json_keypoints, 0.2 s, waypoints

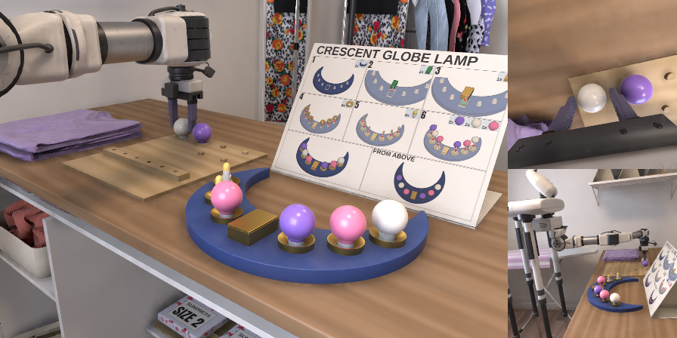R 826 324 43, 0 0 -100, 2 -100 0, 60. Base. Camera 72 -578 337, 71 61 -34, 66 -75 1
{"arm": {"points": [826.2, 324.0, 162.8, 825.1, 364.5, 42.9, 826.7, 284.2, 42.7]}, "base": [0.0, 0.0, 0.000]}

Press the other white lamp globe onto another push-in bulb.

{"arm": {"points": [826.2, 323.9, 154.3, 825.2, 364.6, 34.5, 826.8, 284.3, 34.2]}, "base": [0.1, -0.1, 0.000]}
